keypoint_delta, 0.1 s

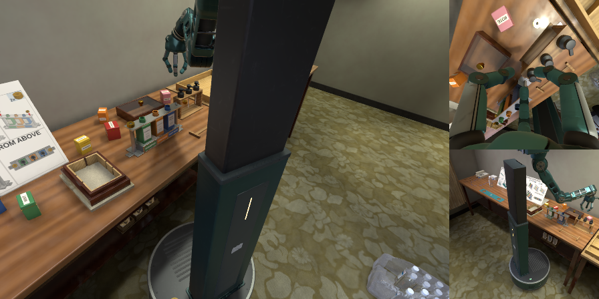R -179 421 1117, 0 100 -2, 92 -1 -40, 39, tips 0 -28 153, 25 14 153, -24 14 152. Base. Camera 634, 7 61 79, 99 -12 0

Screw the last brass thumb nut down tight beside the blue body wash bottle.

R518493551499500512499501493t500501499i500500500m500500499 B500500500
